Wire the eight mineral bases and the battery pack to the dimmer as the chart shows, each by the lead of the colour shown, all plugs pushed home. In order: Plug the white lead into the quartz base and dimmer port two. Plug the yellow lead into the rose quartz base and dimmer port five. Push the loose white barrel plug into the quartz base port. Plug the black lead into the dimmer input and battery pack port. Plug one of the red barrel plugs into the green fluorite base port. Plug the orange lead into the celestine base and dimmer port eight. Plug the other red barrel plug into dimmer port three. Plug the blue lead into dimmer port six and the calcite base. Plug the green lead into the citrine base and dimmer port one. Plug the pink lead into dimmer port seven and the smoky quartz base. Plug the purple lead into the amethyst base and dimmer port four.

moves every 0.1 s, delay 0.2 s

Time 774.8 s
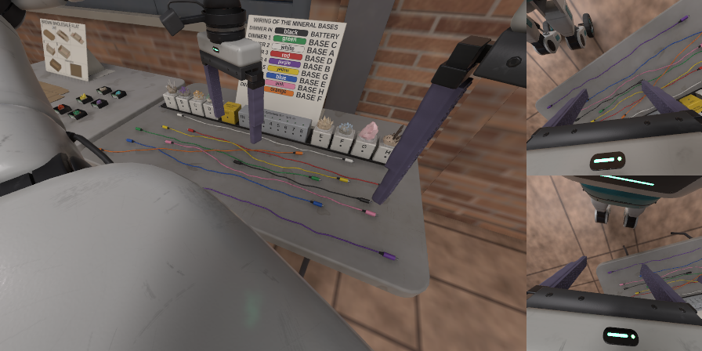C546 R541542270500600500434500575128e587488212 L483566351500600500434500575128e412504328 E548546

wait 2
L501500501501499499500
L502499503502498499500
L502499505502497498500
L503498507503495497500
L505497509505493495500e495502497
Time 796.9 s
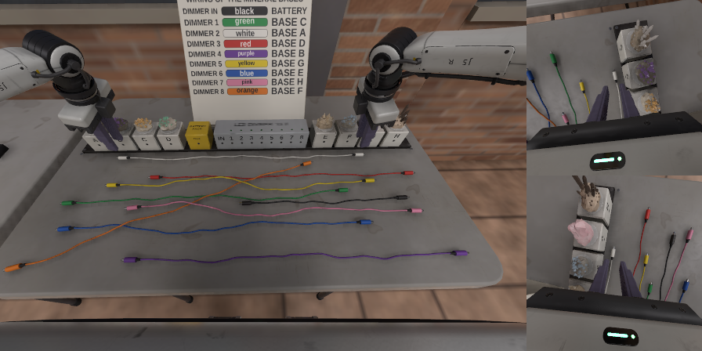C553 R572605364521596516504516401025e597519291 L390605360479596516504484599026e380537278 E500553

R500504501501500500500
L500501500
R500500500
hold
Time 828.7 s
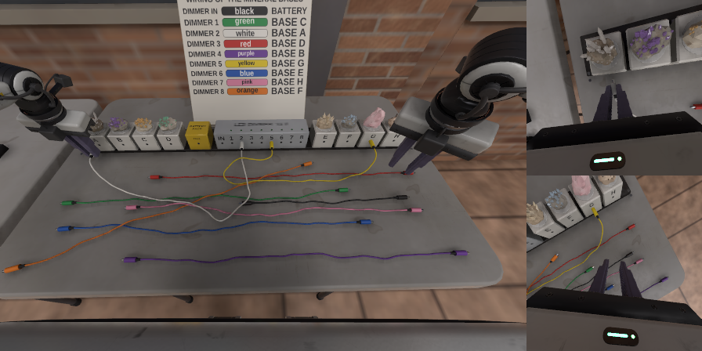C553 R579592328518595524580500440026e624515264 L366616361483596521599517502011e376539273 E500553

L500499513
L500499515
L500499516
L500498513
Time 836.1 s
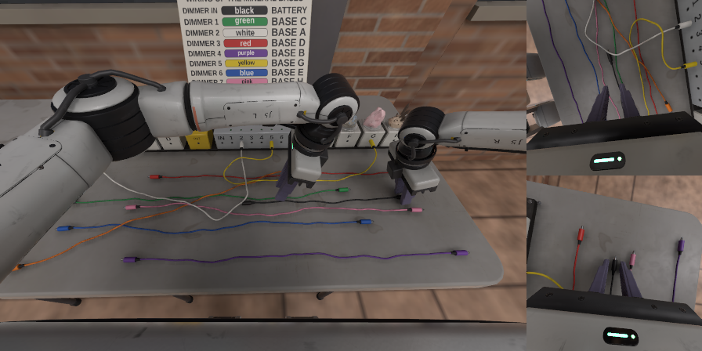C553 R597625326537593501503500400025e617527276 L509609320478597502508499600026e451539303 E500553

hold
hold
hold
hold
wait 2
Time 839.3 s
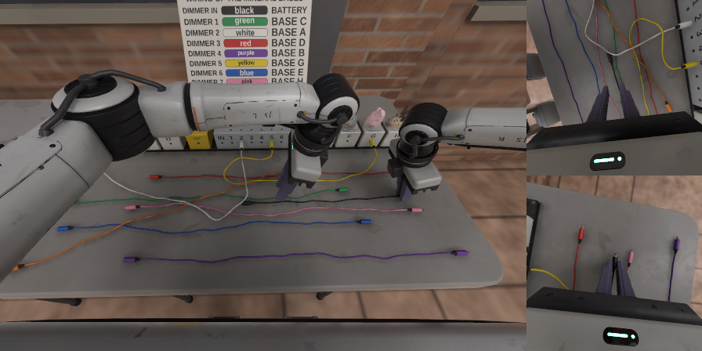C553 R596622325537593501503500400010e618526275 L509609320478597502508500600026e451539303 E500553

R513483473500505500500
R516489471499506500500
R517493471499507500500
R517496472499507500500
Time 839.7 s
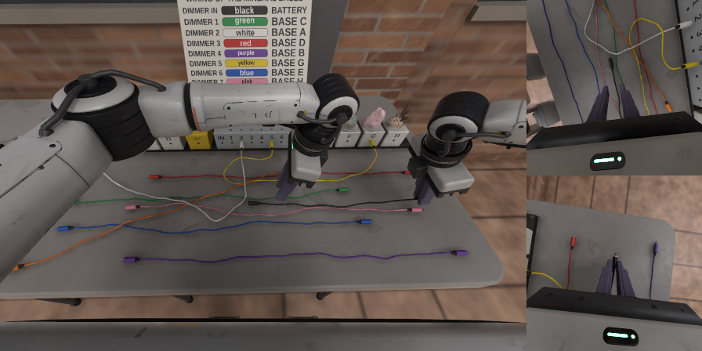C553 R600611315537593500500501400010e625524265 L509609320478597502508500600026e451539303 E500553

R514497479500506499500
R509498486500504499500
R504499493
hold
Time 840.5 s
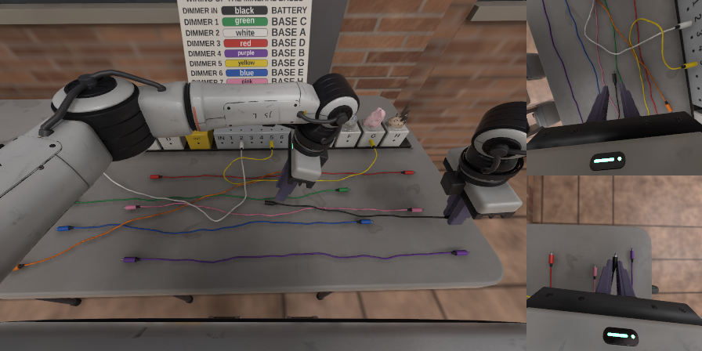C553 R608609302537593496488500401010e632527251 L509609320478597502508500600026e451539303 E500553

L487525503
L489527502500501500500
L494524501500501500500
L497517501
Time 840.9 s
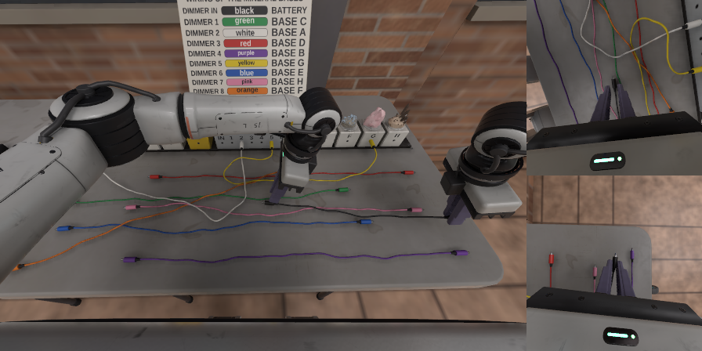C553 R608609302537593496488500401010e632527251 L505617321478598502509500600017e447543303 E500553

L498510500
hold
hold
hold
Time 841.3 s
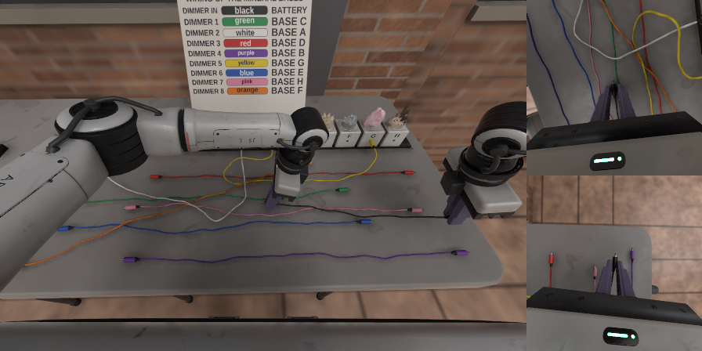C553 R608609302537593496488500401010e632527251 L503625321478598502510500600017e445547302 E500553

L500501500500500500483
hold
hold
hold
hold
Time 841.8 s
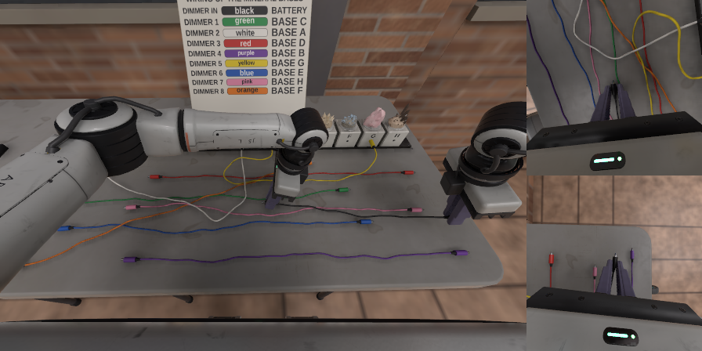C553 R608609302537593496488500401010e632527251 L503625321478598502510500600012e445547302 E500553

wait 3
R499500501 L500497500
R496500502500499500500 L499491500500501500500
R486500505500496501500 L498482502501504499500
R474499510501492502500 L498475504502508498500
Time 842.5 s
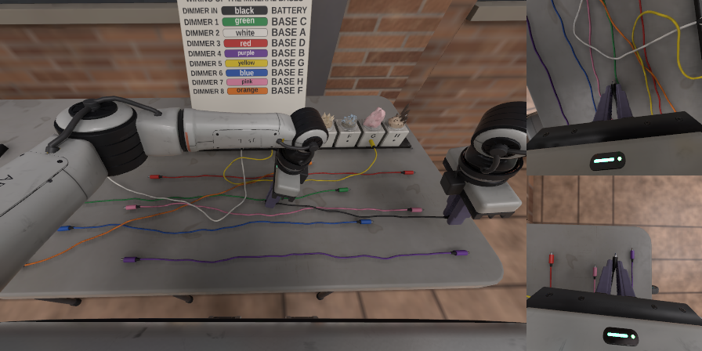C553 R608609302537593496488500401010e632527251 L503624321478598502510500600011e445547302 E500553

R461499515502487502500 L496472506502511497500
R452499518503484503500 L494472508503513497500
R448498520503483503500 L492477512503514496500
R448498520503483503500 L489484516503514496500
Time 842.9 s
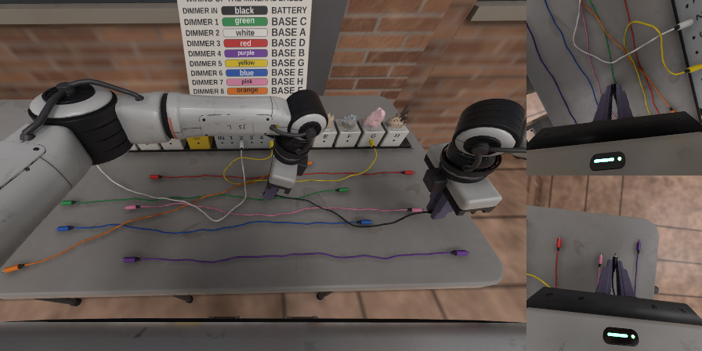C553 R597608307536593502501502400010e628525259 L502614323482598507521497598011e440541304 E500553

R447499520503483504500 L484490519503514496500
R447499520503483504500e474495531 L480495519504514496500
R447498521503483503500e470493531 L477498517504514496500
R447498520503483503500 L474500514504514496500
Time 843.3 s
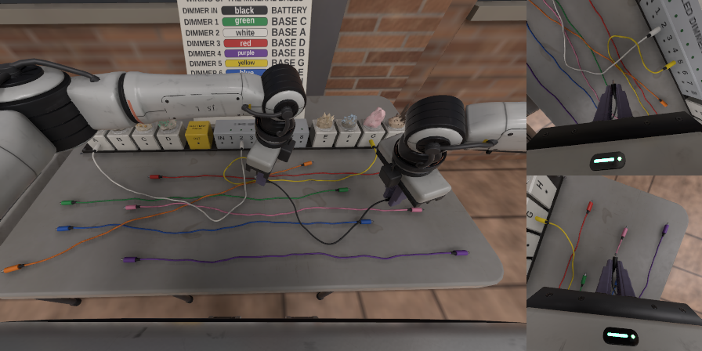C553 R574608315530594514526506404010e618523274 L497607330490598515541490591011e430537303 E500553

R447498520503483503500 L473500512503514496500
R447498520503483504500 L473499511503514496500
R446498520503482504500e469499520 L472499510504514496500
R446498519503482503500e467498519 L472499508504514496500
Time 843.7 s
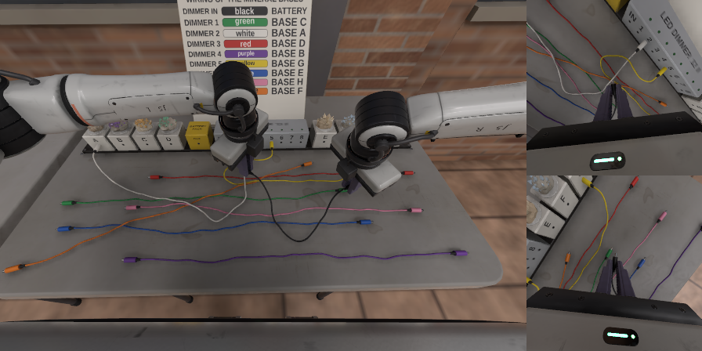C553 R550607324521595525550511414010e605522287 L486606336501598522559482579011e413537300 E500553

R446498519504483503500e468501517 L472499508503514496500
R447498519504483504500e470503514 L472499508503514496500
R447498519503483504500 L472499507503514496500
R446498519503483503500 L472499506504514496500
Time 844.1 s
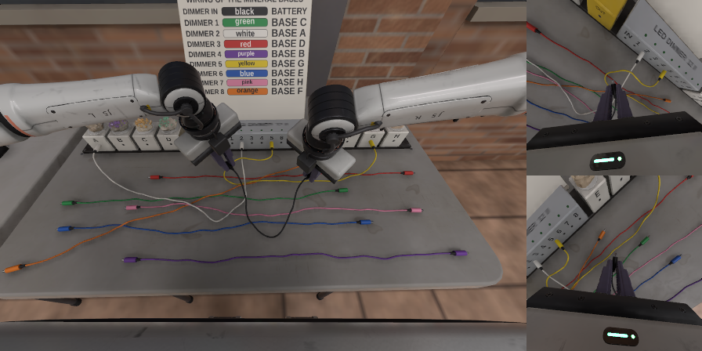C553 R526607333509594533570517431010e590522296 L473606340512596526573474563011e397538292 E500553

R446498519503483503500 L472499506504514496500
R446498519504483503500 L472500506504514496500
R447498519504482503500e469504506 L472499506503515496500
R447498518503482504500 L473499505503515496500
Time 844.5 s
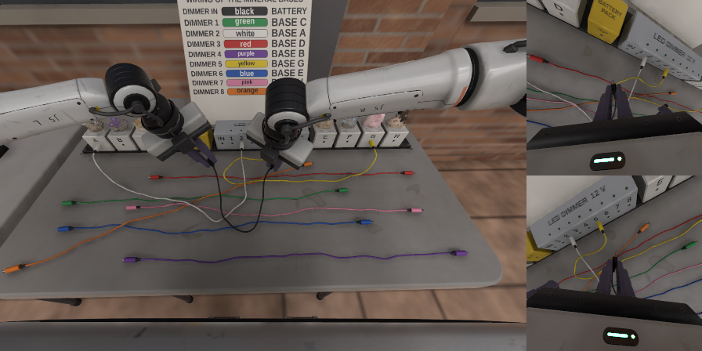C553 R502606341496593537585523452010e576524301 L461606343524593528583466545011e383539281 E500553

R448498519503483504500 L476503507504514496500
R451501519503483503500 L482508510504514496500
R461510521504484503500 L490514512504514496500
R473517522504485503500 L496517513504513496500
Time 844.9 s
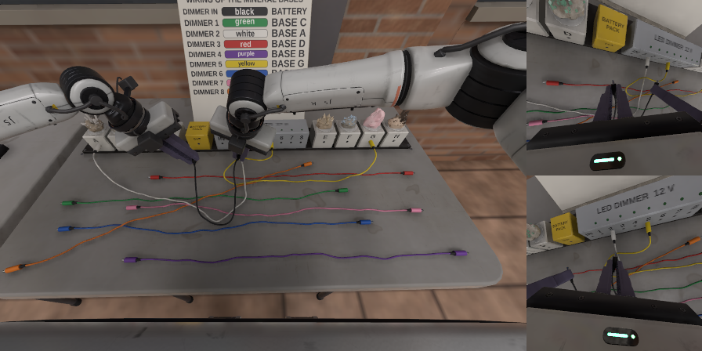C553 R479605349482591538593528477010e561527303 L449606346535590526588458523011e376540272 E500553

R487518518503489503500 L500515511503509497500
R496515513502493502500 L501510507502506499500
R500509507501496501500 L501505503
R501503502
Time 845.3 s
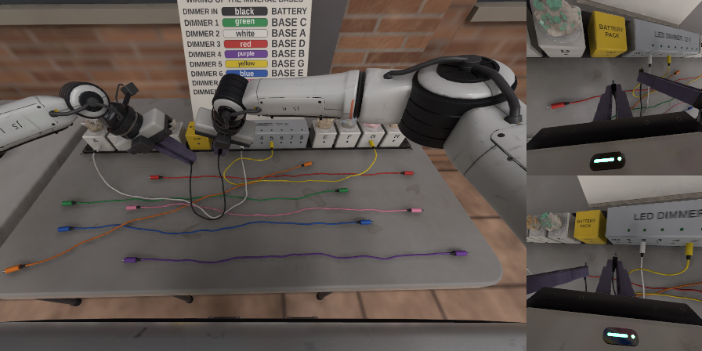C553 R466611357471588536595532499010e553535303 L446612351545586523588452505011e376545272 E500553

L500500500500500500500
hold
L500500501
R500501501 L499501504
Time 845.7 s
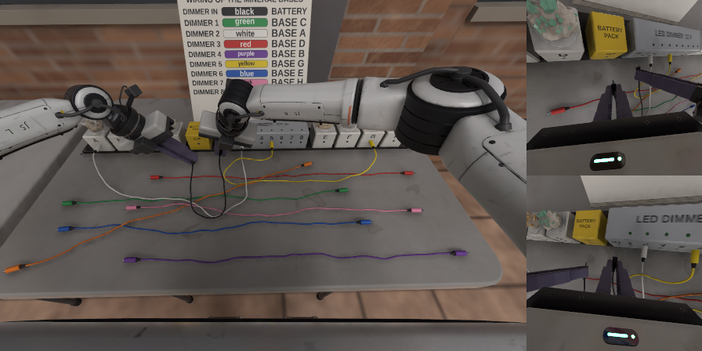C553 R465613359468588536594533502010e553537303 L447614352546586523588452502011e377546273 E500553

R500502503 L499502508
R500505504 L499504514
R499506505 L500505520
R499506507 L499504521
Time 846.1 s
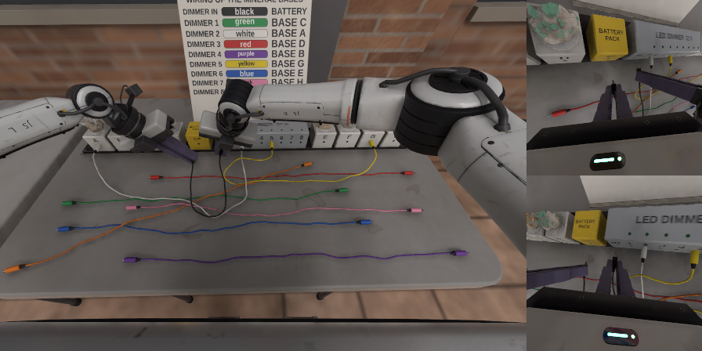C553 R466614360469588536594533502010e553538303 L446614354546586523588452502011e378546274 E500553

R500505508500500499500 L499504520
R500503508 L499502517
R500501509 L500501514
R500499511 L499500513501500500500
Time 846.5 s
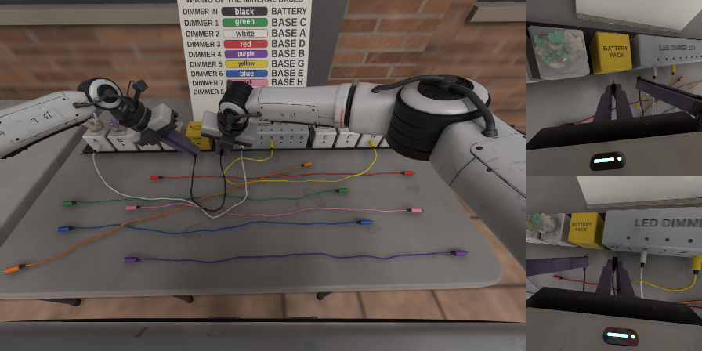C553 R465616363469588536595532502010e550540303 L446616363546586522588452502011e384548280 E500553

R499498512 L499499512
R501498514501501500500 L499499514
R501498516 L499499516
R501498517 L499499517
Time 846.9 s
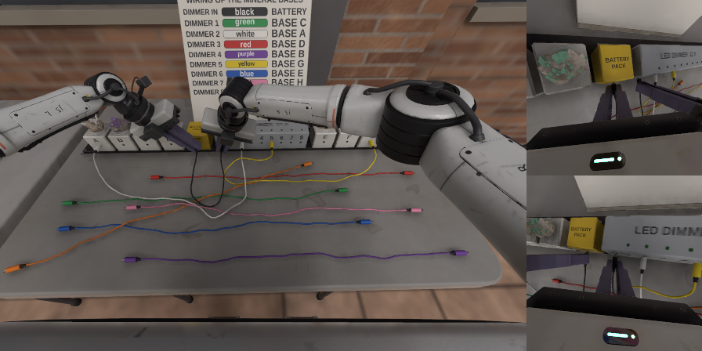C553 R465616367469589535595532502010e547541303 L446616368546586521588452502011e388549284 E500553

R501498515 L498499514
R501498513
R501498512 L499499512
R501499508 L499499509
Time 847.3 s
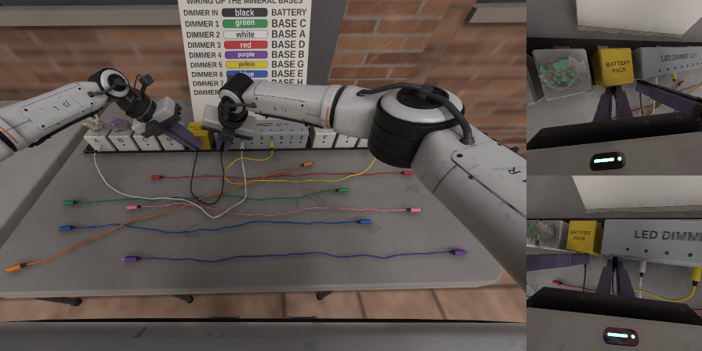C552 R465616369469589533595532502010e545542303 L446616370546586519588452502011e390549287 E500553

R501500504 L499500504
R501501501 L500500502
R501501499 L500500500
R501501499 L500500499
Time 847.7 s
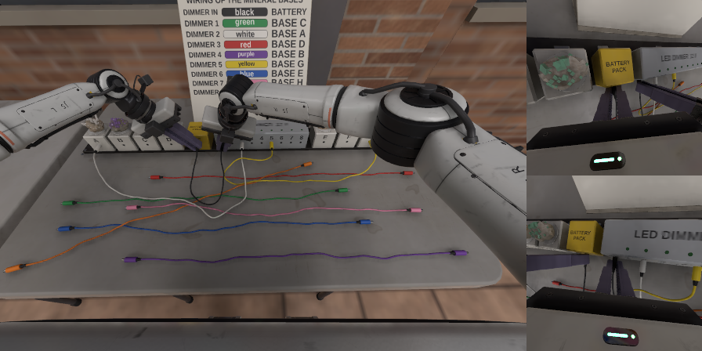C553 R465616368469588535595532502010e546542303 L446616369546586521588452502011e389549285 E500553

hold
hold
hold
hold
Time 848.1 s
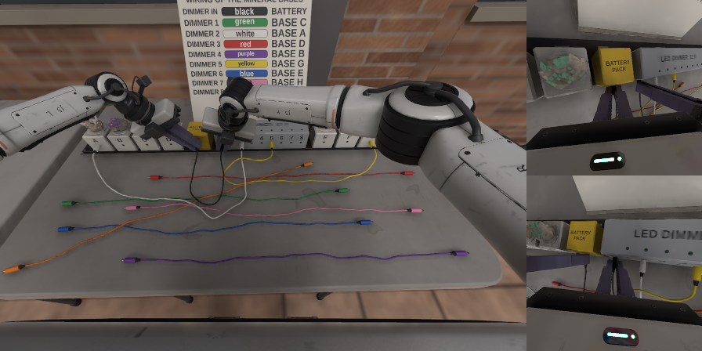C553 R465616367469588537594533502010e548541302 L446616368546586523588452502011e387549283 E500553

R501501498499500499510 L500500499499500500510
R501501498499500499508 L500500499499500500508
hold
hold
hold
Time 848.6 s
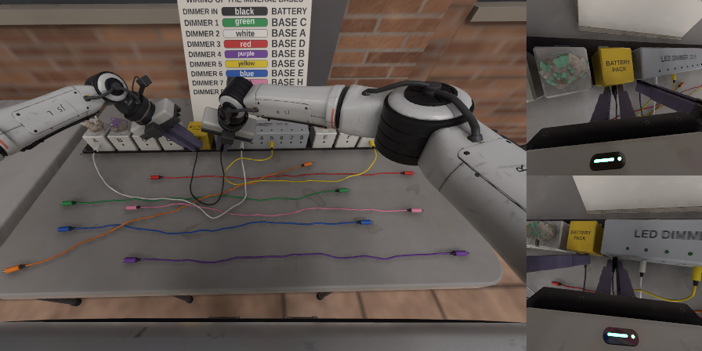C553 R465616367469588536595532502010e547541302 L446616368546586522588452502021e388549284 E500553

hold
hold
R499499500
hold
hold
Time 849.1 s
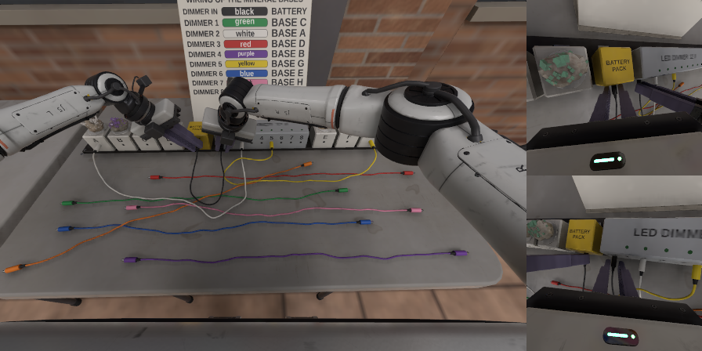C553 R465617367470588536595532502018e547541302 L446616368546586522588452502019e388549284 E500553

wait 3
R501497498 L498497498e497495499
R503493495500501500507 L496494496500500500507
R504487491500503500500 L495489494500497501500
R504482488499505500500 L495487492499494501500
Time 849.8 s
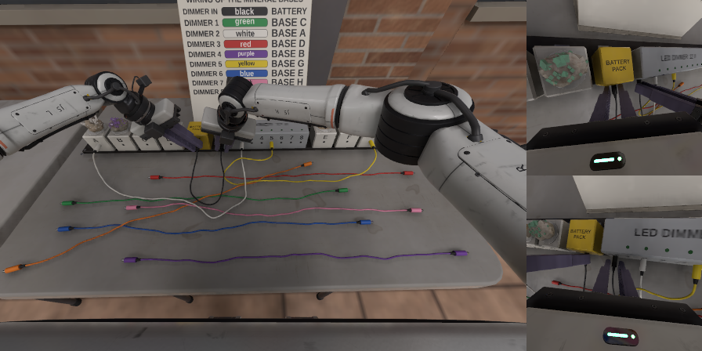C553 R465616367470588536595532502018e548541302 L446616368546586522588452502019e387548283 E500553

R504479486498508499500 L494487492498489503500
R504478486497511499500 L496489493496486504500
R504479487497513499500e498478499 L497489494496484505500
R507482489496514498500e497480498 L497490494496482505500
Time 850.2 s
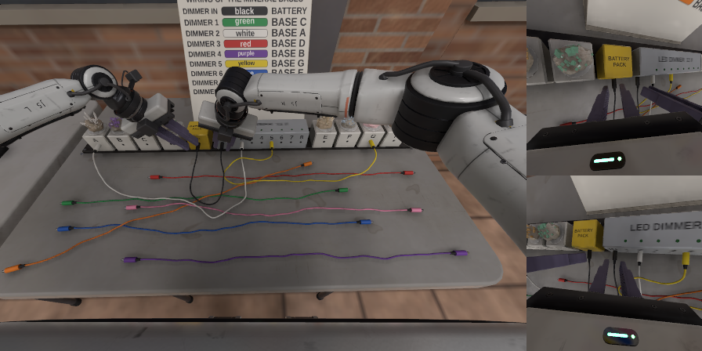C553 R467608362473589537595532494025e551535303 L443611365542587526588454512026e383544280 E500553

R514488491496514498500 L497489494496482505500
R521493495496514498500 L497490494495482505500
R526499498496514498500 L498490494496482505500
R528501500497514499500 L497490493496482505500
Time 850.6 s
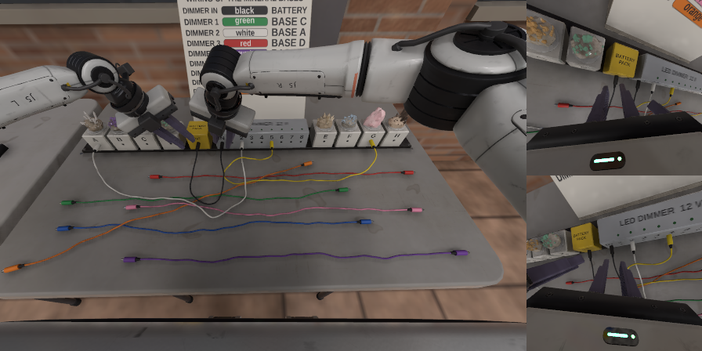C553 R471600357482591538592529473025e551527303 L442605362528591530585462537026e382538280 E500553

R530502500497514499500 L496491493496482505500
R530502500496514498500 L495493493496482505500
R530502500496514498500 L492498492495482505500
R530502500497514498500 L489500491495482505500
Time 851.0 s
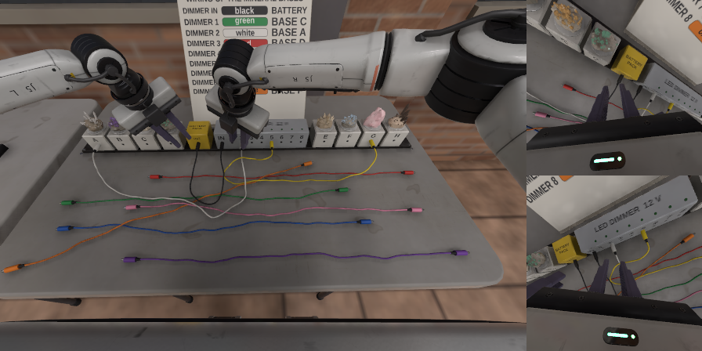C553 R483600356492593536584526453025e557525303 L440601359513595530574471561026e384534282 E500553

R529502499497514499500 L489501490496482505500e506492505
R529501499496514499500 L488502490496482505500
R529501500496514498500 L487502490496482505500
R529501500497514498500 L488502491496483506500
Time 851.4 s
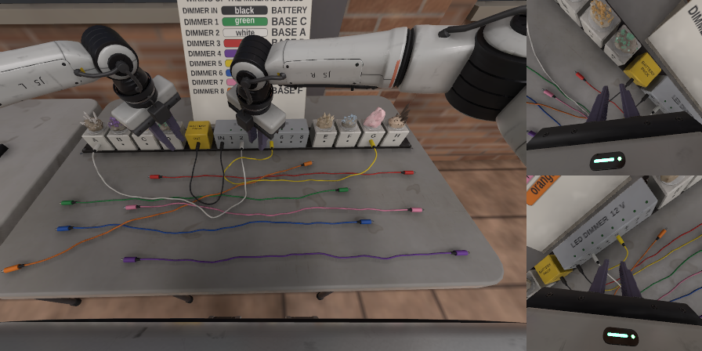C553 R496601356501595532572521434025e562524303 L436600355498597525556481581026e386531284 E500553

R530502499497515498500 L488502490496483506500
R530502499496515498500 L488502490496482505500
R529502500496514499500 L488502490496482505500
R528502499497514499500 L488503489496482505500
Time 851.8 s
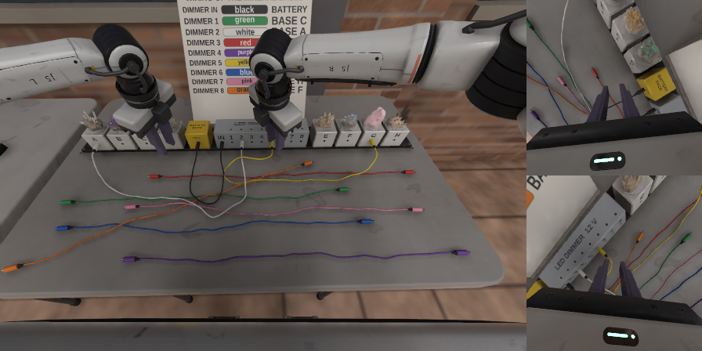C553 R509601356509596526556516419025e567523302 L431601351484597517533489594026e389529286 E500553

R528503499497513498500 L490503489496483505500
R525504499497512498500 L490505491496485504500
R518509499498509499500 L493510494497489503500
R510513500499505500500 L496514496498494502500
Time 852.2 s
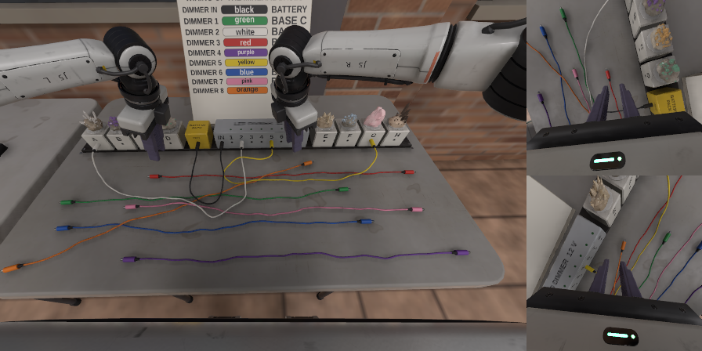C553 R522602356516597518538511408025e572524302 L426602346474596505507497600026e392530289 E500553

R504513500499502500500 L498512498499497501500
R502510500 L499509499
R500505500 L500505500
hold
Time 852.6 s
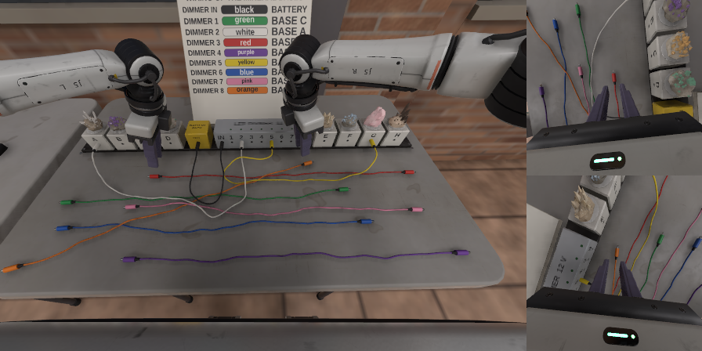C553 R527606355518597514530509405025e574526302 L423606344471596499495500600026e393532290 E500553

hold
L500500500
hold
L497504500
L494508500500501500500
L489515500
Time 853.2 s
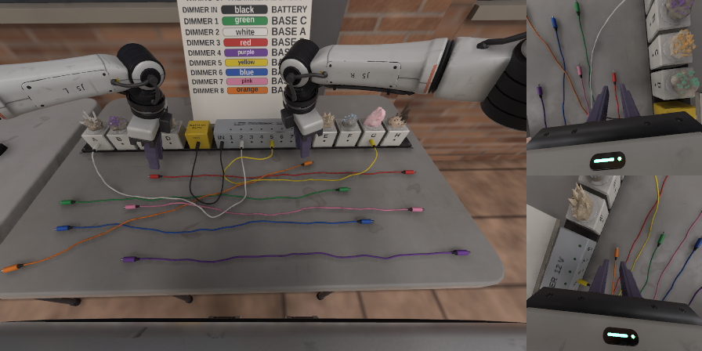C553 R527608355518597514529508405025e574527302 L423608344471596499495500600026e393532290 E500553

L486520501500502501500
L488524501
L490524501500502500500
L494521500
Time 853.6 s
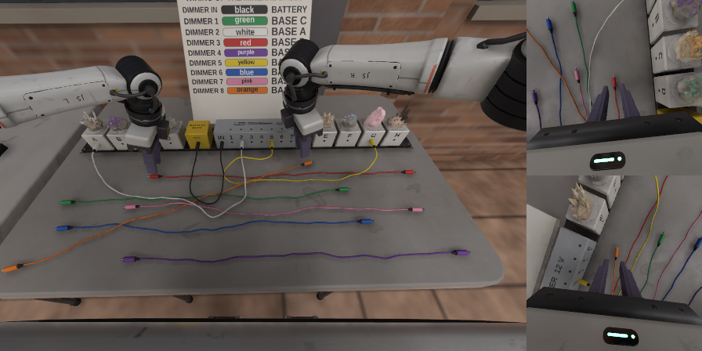C553 R527608355518597514529508405025e574527302 L419614344470596499497500600026e392535289 E500553

L497515500501501500500
L499509500
L499505500
hold
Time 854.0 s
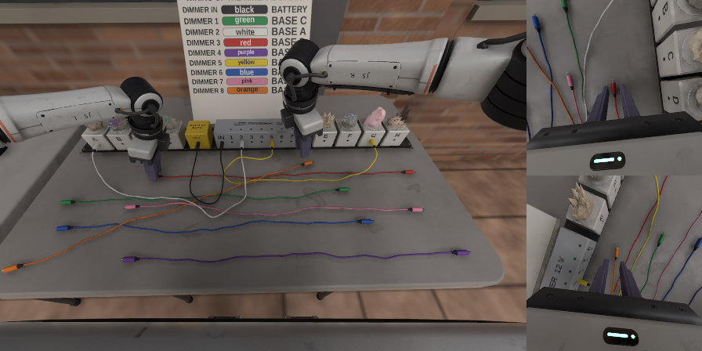C553 R527608355518597514529508405025e574527302 L416623345470595500499500600026e391539288 E500553

hold
L500500500500500500474
hold
hold
hold
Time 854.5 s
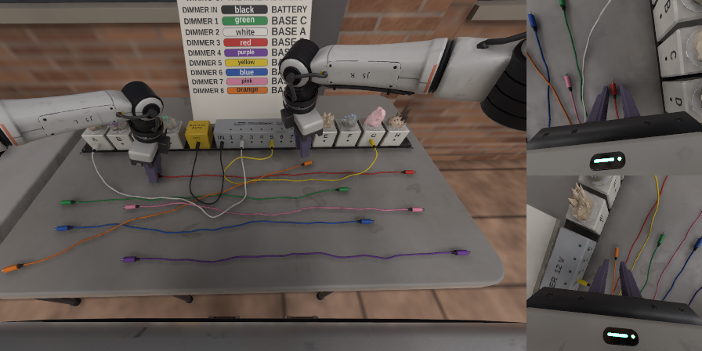C553 R527608355518597514529508405025e574527302 L416625345470595500499500600026e391540288 E500553

hold
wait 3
L500496500
L500491500500501500500
L500486501500505500500
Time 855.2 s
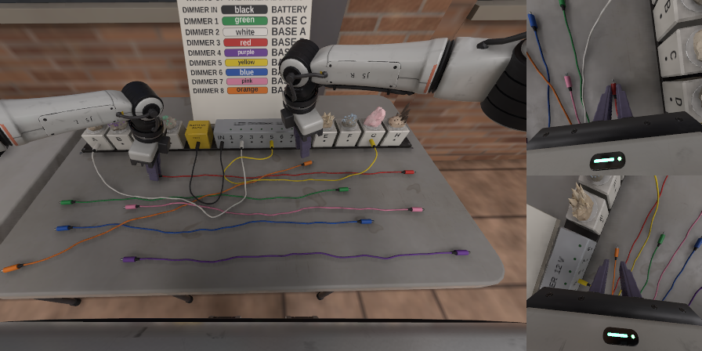C553 R527608355518597514529508405025e574527302 L416625345470595500499500600011e391540288 E500553

L501483501500509500500
L501484502500514500500
L500486502499517500500
L500487502499518500500
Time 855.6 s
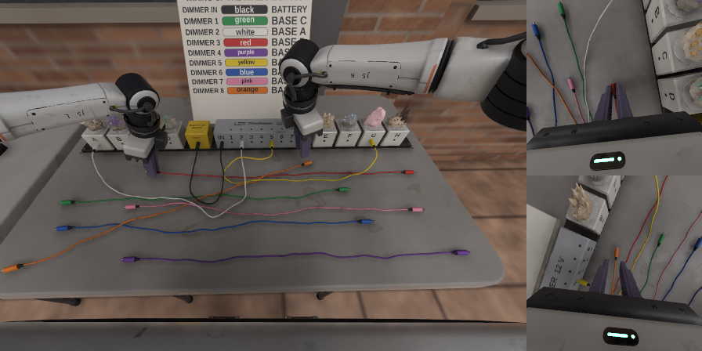C553 R527608355518597514529508405025e574527302 L416619345470595503506499600011e389537287 E500553

L501487502500518500500
L501487502500518500500
L501488501500519500500
L501488501500519500500
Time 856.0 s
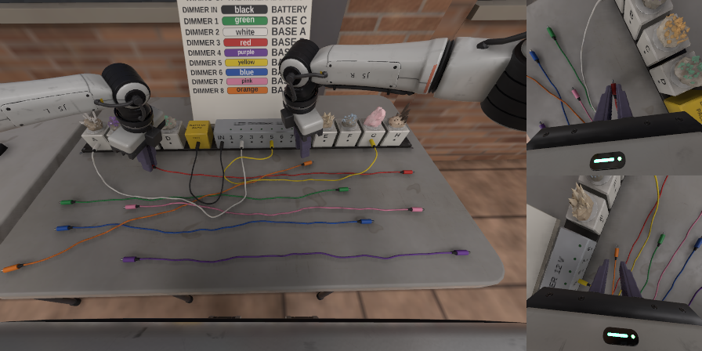C553 R527608355518597514529508405025e574527302 L416613346472595510533500594011e386534284 E500553

Re500500500 L502488502500518500500e493491493
L504489504500518500500
L506491504499518500500
L509494505499518500500
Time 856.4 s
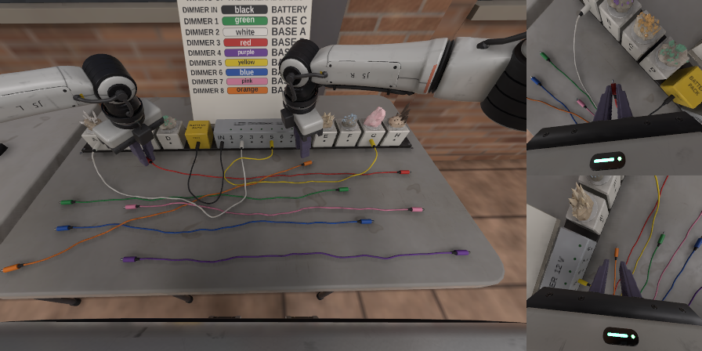C553 R527608355518597514529508405025e574527302 L417608346476595518558500581011e382531281 E500553

L511496505500519500500
L510499505500519500500
L508502506500518499500
L505507507500518499500
